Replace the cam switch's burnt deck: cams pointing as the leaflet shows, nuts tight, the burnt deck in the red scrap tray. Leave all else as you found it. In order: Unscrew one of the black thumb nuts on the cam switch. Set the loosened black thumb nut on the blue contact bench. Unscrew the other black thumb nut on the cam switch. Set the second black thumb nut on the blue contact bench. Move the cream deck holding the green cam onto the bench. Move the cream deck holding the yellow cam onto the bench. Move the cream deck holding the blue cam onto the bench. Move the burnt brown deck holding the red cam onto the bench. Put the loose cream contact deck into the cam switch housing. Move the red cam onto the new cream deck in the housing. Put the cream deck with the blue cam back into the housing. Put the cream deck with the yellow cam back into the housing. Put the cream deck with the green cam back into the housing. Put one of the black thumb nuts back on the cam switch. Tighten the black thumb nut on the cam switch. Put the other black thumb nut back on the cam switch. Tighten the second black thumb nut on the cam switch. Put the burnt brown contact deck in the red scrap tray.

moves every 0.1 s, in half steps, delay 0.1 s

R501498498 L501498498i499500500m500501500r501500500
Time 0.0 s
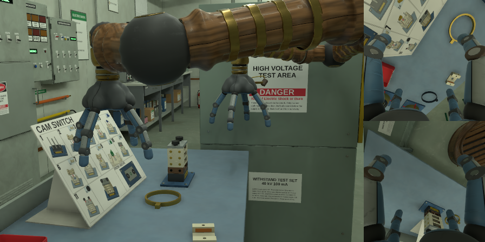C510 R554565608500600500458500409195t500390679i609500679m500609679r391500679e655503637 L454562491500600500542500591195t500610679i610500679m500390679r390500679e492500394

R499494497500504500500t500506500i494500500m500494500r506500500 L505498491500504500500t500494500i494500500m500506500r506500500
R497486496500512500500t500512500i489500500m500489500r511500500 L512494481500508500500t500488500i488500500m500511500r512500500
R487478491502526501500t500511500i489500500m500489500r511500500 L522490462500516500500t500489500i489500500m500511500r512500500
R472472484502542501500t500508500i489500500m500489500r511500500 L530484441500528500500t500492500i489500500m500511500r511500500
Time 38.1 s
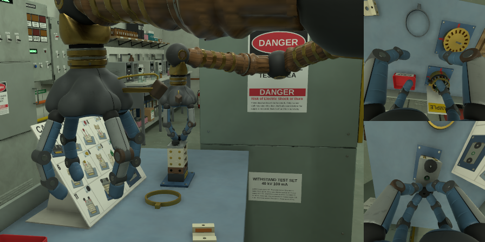C510 R497572582500600500423500563021t500481678i519500678m499521678r479500677e595512619 L464551399501600500568500427099t500559679i560500679m500441679r441500679e538490325

R502496501500406500500e494476504
R502496501500406500500
R502496501500406500500e494476504
R502496501500406500500
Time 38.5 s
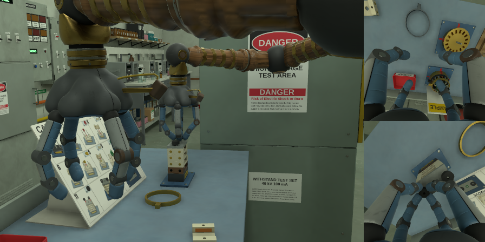C510 R497572582500600501400500497021t500480678i519500678m499520677r479499677e595507620 L464551399501600500568500427099t500559679i560500679m500441679r441500679e538490325

R502496501499406502500
R500496500499406502500e495480502
R500496500500406500500
R500496500500406500500
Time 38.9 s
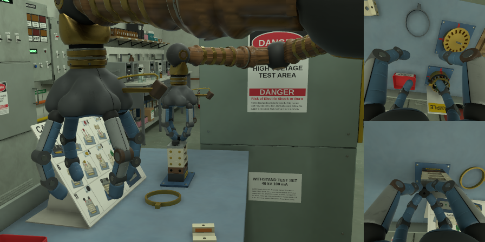C510 R497572582500600500427500432021t500480678i520499678m499520677r479499677e595503621 L464551399501600500568500427099t500559679i560500679m500441679r441500679e538490325

R500496500500406500500e494484499
R501496498499406502500m500484491r516501491
R501498498499406502500
R503500499500406500500e492486498
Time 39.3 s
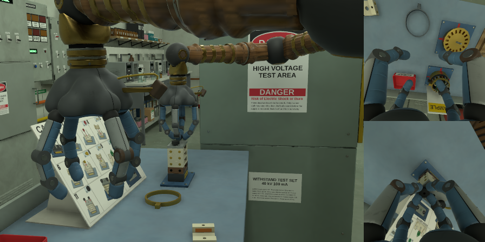C510 R497572582500600500490500401021t500480678i520499678m500520677r480500677e594499622 L464551399501600500568500427099t500559679i560500679m500441679r441500679e538490325

R503498499500406500500
R501498498500406500500
R501498498499406502500e492488498
R503498499499406502500t500512493i481502490m498483491r515499492
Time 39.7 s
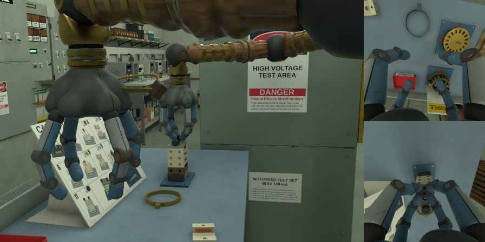C510 R497572582500600500558500418021t500480678i520499678m500520677r480500677e594496622 L464551399501600500568500427099t500559679i560500679m500441679r441500679e538490325

R503498499499406502500
R503498499498406499500e493492496
R503498499498406499500
R503498499500424500500
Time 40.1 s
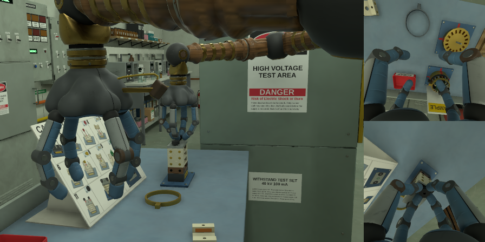C510 R497572582500600500597500477021t500481677i520500678m500521678r480500677e593494622 L464551399501600500568500427099t500559679i560500679m500441679r441500679e538490325

R503496499499462502500
R503492499
R503488499e496492498
R503488499
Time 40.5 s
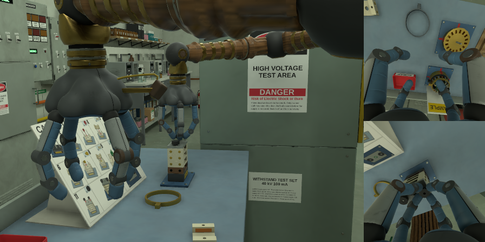C510 R497571582500600500599500512021t500481677i520500678m500521678r480500677e594493623 L464551399501600500568500427099t500559679i560500679m500441679r441500679e538490325

hold
hold
hold
R504486500500500500500
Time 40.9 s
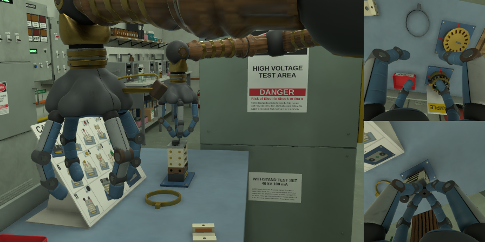C510 R497570582500600500599500511021t500481677i520500678m499521678r480500677e594491623 L464551399501600500568500427099t500559679i560500679m500441679r441500679e538490325

R504472500t500510494i483501490m499484491r514499492
R504456502500502500500t500508496i487501493m499488494r510499495
R509448500500508500500t500506498i490501495m499491496r507499497
R531454500500526500500t500506497i491501495e517478511
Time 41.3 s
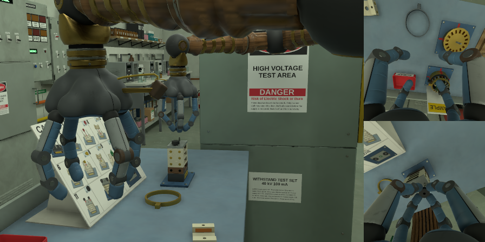C510 R497563582500600500599500510021t500480678i520500678m499521678r479500677e594489623 L464551399501600500568500427099t500559679i560500679m500441679r441500679e538490325

R553468498500548500500t500506497m500492496e532482521
R566486498500564500500m500491495e540494523
R572504496498572499500t500507496i489500494m500489494r510500495e545514521
R569510497498578499500t500508496i488500494m500488494r511500494e548518520 L502494501499500502500
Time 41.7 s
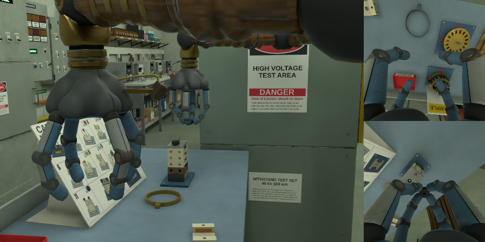C510 R508558581499600500596501472022t500480678i520500678m498521678r478499678e601486627 L464551399501600500568500427099t500559679i560500679m500441679r441500679e538491325

R567522496498580499500t500509495m500487493r512500493e543518517
R563530496499580497500r512500494
R557528498499582497500
R551536497499582497500m500488494r511500495
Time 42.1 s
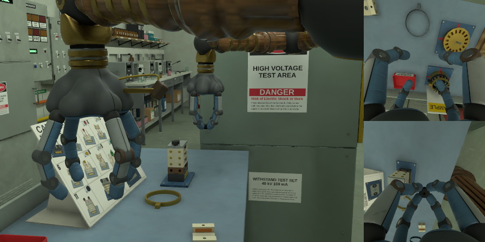C510 R522563580499600500563500422021t500480678i520500678m499521678r479500677e612490632 L464551399500600500568500427099t500559679i560500679m500441679r441500679e538490325

R547544497500582500500e531538505
R541548499500582500500e528536503
R537552499498582499500
R530558499498580499500
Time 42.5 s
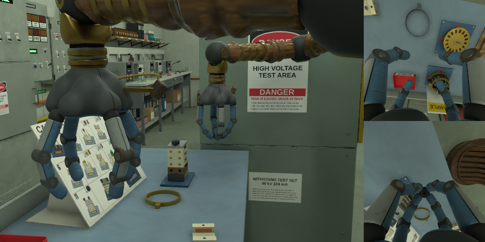C510 R531573579500600500505500400021t500480678i520500678m499521678r479500678e620498634 L464551399500600500568500427099t500559679i560500679m500441679r441500679e538490325

R523562498501580498500
R519566498501578498500
R516568499500576500500e516560486
R512568499500574500500e515560483
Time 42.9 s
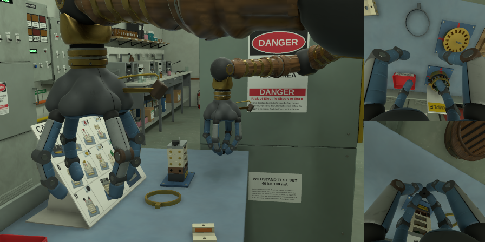C510 R536587579501600500447500415021t500480678i520500678m499521678r479500678e625511632 L464551399500600500568500427099t500559679i560500679m500441679r441500679e538490325

R508568502502568501500e513562480
R504564500502544501500e509550482
R503554499500518500500e505534487
R502540501e500522491
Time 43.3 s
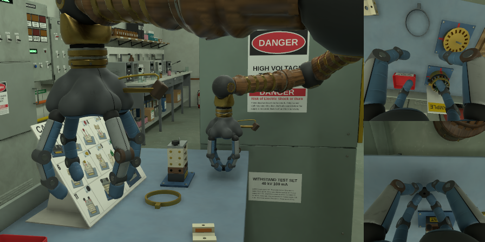C510 R537602579501600500417501444021t500480678i520500678m499521678r479500678e629523628 L464551399500600500568500427099t500559679i560500679m500441679r441500679e538490325

R502526501e500512496
R502512501t500507497i490500495m500490495r509500496
Rt500505497i492500496m500492496r507500496
R503498499501500503500
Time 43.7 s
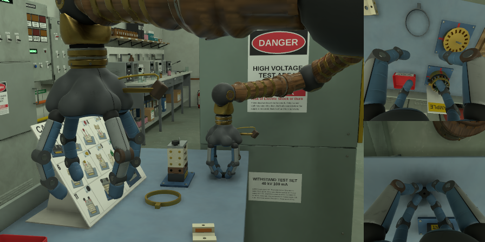C510 R537607579501600500417501444021t500480678i520500678m499521678r479500678e629526627 L464551399500600500568500427099t500559679i560500679m500441679r441500679e538490325

hold
Rr507500497
Rt500504498i494500497m500494497r505500498
Rt500501499i498500499m500498499r502500499
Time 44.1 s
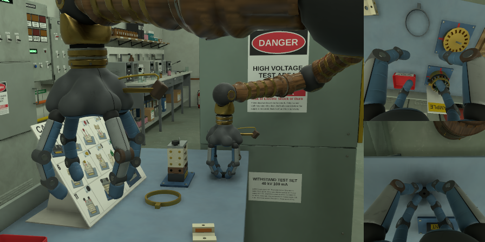C510 R537607579500600500417500444022t500480678i520500678m499521678r478500677e629527627 L464551399500600500568500427099t500559679i560500679m500441679r441500679e538490325

R504500502500502500500t500499500i501500500m500501500r499500500
Rt500499500i501500500m500501500
Rt500498500i502500500m500502500r498500500
R502500501500502500500t500498500i503500500m500502500r498500500
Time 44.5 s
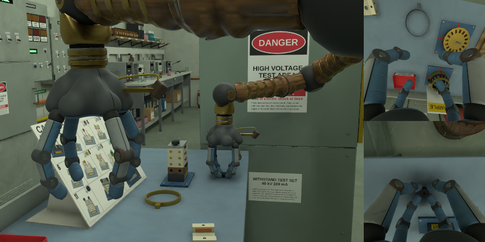C510 R537607579500600500417500445025t500478678i521500678m499523678r477500678e629527627 L464551399500600500568500427099t500559679i560500679m500441679r441500679e538490325

Rt500495500i507500500m500505500r495500500
Ri508500500m501506500
R503498499500502500500t500496501i506500501m501506501r497500501
Ri502500501m501503501
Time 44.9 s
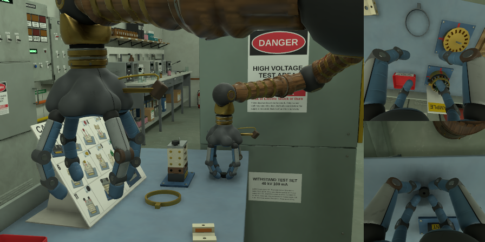C510 R537607579500600500416500446035t500473678i528500678m499528678r472500678e629527627 L464551399500600500568500427099t500559679i560500679m500441679r441500679e538490325

R502496501m500500501
R502486501t500499500
R504472502
R504450502500510500500
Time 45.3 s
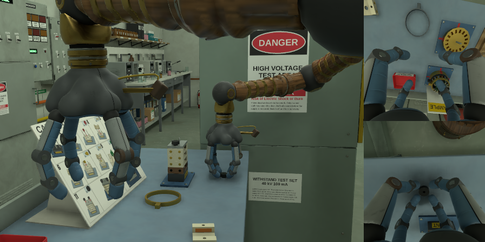C510 R537605579500600500416500446038t500472679i529500679m500529679r472500679e629526627 L464551399500600500568500427099t500559679i560500679m500441679r441500679e538490325

R502430501500524500500
R500422500500546500500e490482506
R498422499500566500500
R494424499500576500500 L502498501
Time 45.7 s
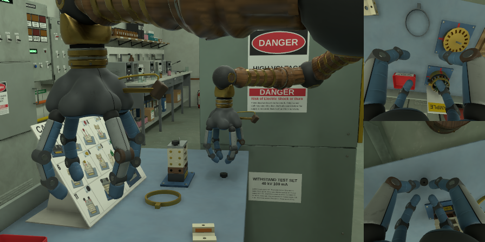C510 R537590579500600501405500470038t500471679i529500679m500529679r472500679e629523628 L464551399500600500568500427099t500559679i560500679m500441679r441500679e538490325

R490428497498576499500e476478503
R487430495498578499500e469448513
R484432496500580500500e465428516
R480436492500580500500e462444508
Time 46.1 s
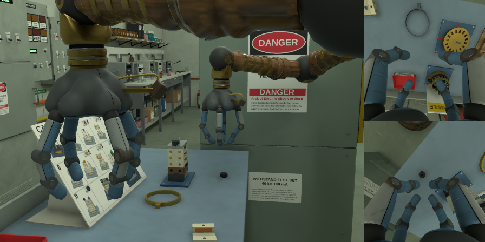C510 R534574578500600500404500528038t500471679i529500679m500529679r472500679e625518629 L464551399500600500568500427099t500559679i560500679m500441679r441500679e538490325

R473440491500580500500e458448503
R467448490498582499500e454450499
R459454488500582500500e450462492
R452464484499582502500e444484482
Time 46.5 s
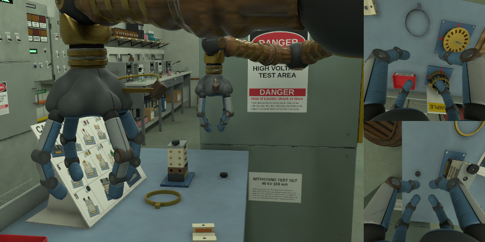C510 R527562576501600500438500579038t500471679i529500679m500529679r472500679e616505631 L464551399500600500568500427099t500559679i560500679m500441679r441500679e538490325

R445476481499580502500e439498475
R437486479500576500500e432500470
R430494478500572500500e431504464
R429498477501572503500e431508460
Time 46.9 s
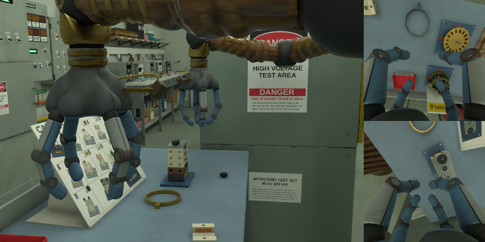C510 R513557571501600500493500600038t500471679i529500679m500529679r472500679e603503626 L464551399500600500568500427099t500559679i560500679m500441679r441500679e538490325

R429502477501572503500e435506460
R435508478501566503500e440506460
R443518480501558503500e449510463
R465534489501536503500
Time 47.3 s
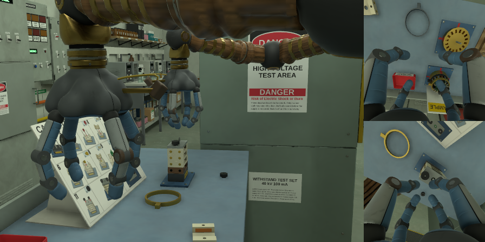C510 R498559566501600500544500590038t500471679i529500679m500529679r472500679e589504617 L464551399500600500568500427099t500559679i560500679m500441679r441500679e538490325

R487544498501516503500
R501546503
R504540502
R503532499
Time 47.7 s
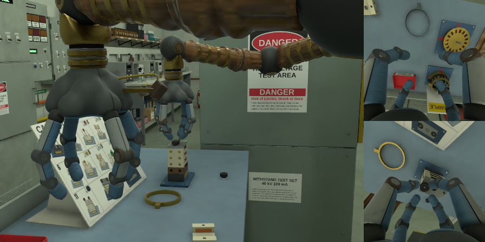C510 R494568565501600500555500584038t500471679i529500679m500529679r472500679e586509614 L464551399500600500568500427099t500559679i560500679m500441679r441500679e538490325

R503524499
R504514500
R504502502
hold
